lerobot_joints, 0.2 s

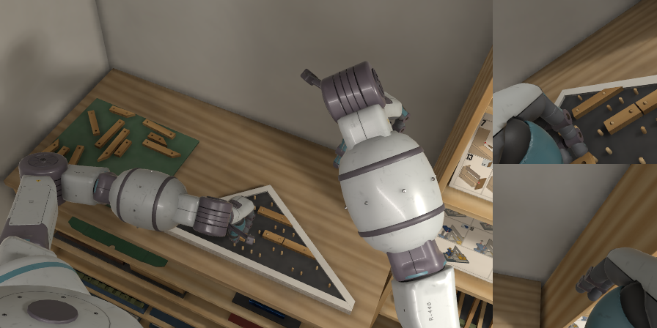R joints 108 16 -60 88 60 -107 60, 717 60 568, 0 0 -100, 100 0 0, 119, tips 21 -14 152, 30 130 154, 6 130 155. L joints 52 59 -56 126 29 -92 83, 582 283 83, -1 1 -100, -89 -45 0, 19, tips 21 -38 153, 34 -77 155, 9 -77 155. Torso joints 554. Base. Camera 54 -342 1391, 41 48 -78, 78 -62 3
{"right_j1.pos": 108.5, "right_j2.pos": 16.1, "right_j3.pos": -60.4, "right_j4.pos": 87.8, "right_j5.pos": 60.4, "right_j6.pos": -107.4, "right_j7.pos": 59.9, "right_grip.pos": 100, "right_thumb_x.pos": 21.3, "right_thumb_y.pos": -13.6, "right_thumb_z.pos": 151.9, "right_index_x.pos": 29.9, "right_index_y.pos": 129.6, "right_index_z.pos": 153.6, "right_middle_x.pos": 5.7, "right_middle_y.pos": 130.3, "right_middle_z.pos": 154.5, "left_j1.pos": 51.7, "left_j2.pos": 59.1, "left_j3.pos": -55.9, "left_j4.pos": 125.8, "left_j5.pos": 29.2, "left_j6.pos": -91.9, "left_j7.pos": 82.7, "left_grip.pos": 16, "left_thumb_x.pos": 21.5, "left_thumb_y.pos": -38.1, "left_thumb_z.pos": 153.1, "left_index_x.pos": 34.2, "left_index_y.pos": -77.1, "left_index_z.pos": 154.8, "left_middle_x.pos": 9.2, "left_middle_y.pos": -77.4, "left_middle_z.pos": 154.7, "t1.pos": 554.4, "forward.pos": 0.0, "left.pos": 0.0, "turn_left.pos": 0.0}

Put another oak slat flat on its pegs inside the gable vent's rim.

{"right_j1.pos": 108.5, "right_j2.pos": 16.1, "right_j3.pos": -60.3, "right_j4.pos": 87.9, "right_j5.pos": 60.4, "right_j6.pos": -107.4, "right_j7.pos": 59.9, "right_grip.pos": 100, "right_thumb_x.pos": 21.2, "right_thumb_y.pos": -13.5, "right_thumb_z.pos": 151.9, "right_index_x.pos": 30.0, "right_index_y.pos": 129.5, "right_index_z.pos": 153.6, "right_middle_x.pos": 5.7, "right_middle_y.pos": 130.2, "right_middle_z.pos": 154.5, "left_j1.pos": 52.3, "left_j2.pos": 56.1, "left_j3.pos": -56.4, "left_j4.pos": 125.5, "left_j5.pos": 27.8, "left_j6.pos": -93.5, "left_j7.pos": 82.8, "left_grip.pos": 3, "left_thumb_x.pos": 22.1, "left_thumb_y.pos": -42.5, "left_thumb_z.pos": 152.1, "left_index_x.pos": 33.6, "left_index_y.pos": -75.2, "left_index_z.pos": 154.4, "left_middle_x.pos": 9.0, "left_middle_y.pos": -75.3, "left_middle_z.pos": 154.6, "t1.pos": 554.5, "forward.pos": -0.1, "left.pos": 0.0, "turn_left.pos": 0.0}
